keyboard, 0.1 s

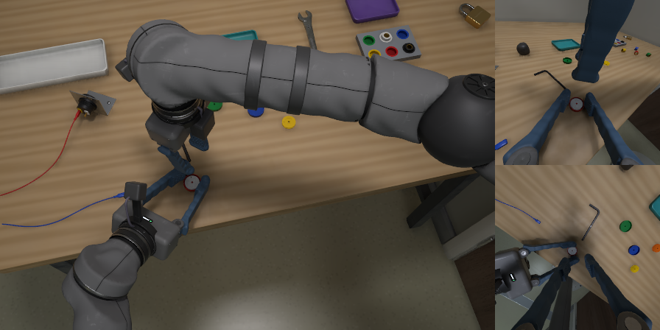R -92 702 327, 0 100 0, 47 0 88, 31. L -100 781 312, 41 47 78, 88 0 -47, 30. Camera 801, 0 92 40, 100 0 0

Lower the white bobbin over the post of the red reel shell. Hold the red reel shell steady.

R> d5 r4 w8 L> x3
